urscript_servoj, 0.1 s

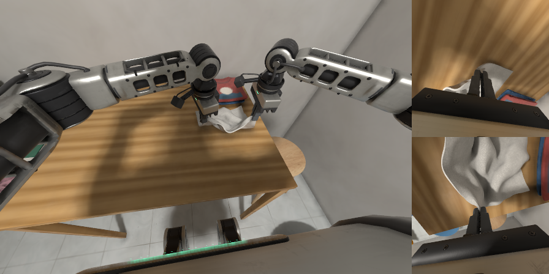R joints 75 53 -76 104 -101 91 -37, 455 -238 96, 7 0 -100, 100 -6 7, 4. L joints 83 4 -86 79 74 -90 0, 470 -52 96, 15 0 -99, 96 26 15, 5. Torso joints 339. Base. Head -8 52. Camera 115 -11 445, 61 -9 -79, -14 -99 0
servoj([1.3111, 0.9165, -1.3286, 1.8136, -1.7631, 1.5951, -0.6404]) # right
rq_move(246) # right
servoj([1.4439, 0.0638, -1.5093, 1.3816, 1.2902, -1.5627, 0.0004]) # left
rq_move(243) # left
set_torso([0.339])
set_base([0.000, 0.000, 0.0000])
set_head([-0.1398, 0.9072])

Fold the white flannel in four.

servoj([1.3480, 0.9070, -1.3131, 1.8405, -1.7346, 1.6466, -0.6242]) # right
rq_move(255) # right
servoj([1.4771, 0.1290, -1.4892, 1.4640, 1.3469, -1.6055, -0.0497]) # left
rq_move(246) # left
set_torso([0.341])
set_base([0.000, 0.000, -0.0001])
